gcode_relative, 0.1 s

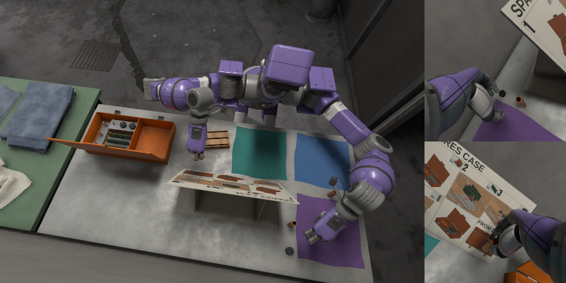R 429 -265 182, 0 0 -100, 100 -5 0, 11, tips 15 32 124, 23 58 125, 6 59 126, -10 43 56. L 643 157 130, -1 0 -100, -80 59 1, 42, tips 15 -18 124, 24 -75 125, 6 -76 125, -10 -40 66. Base. Camera 776 -186 955, -46 -5 -89, -12 99 1

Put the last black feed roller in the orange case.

T1 G91 G1 X0.0 Y0.0 Z0.0 A0.0 B0.0 C0.0 S0.0
T2 G91 G1 X13.0 Y-6.1 Z-4.5 A0.1 B-0.5 C-1.6 S42.1
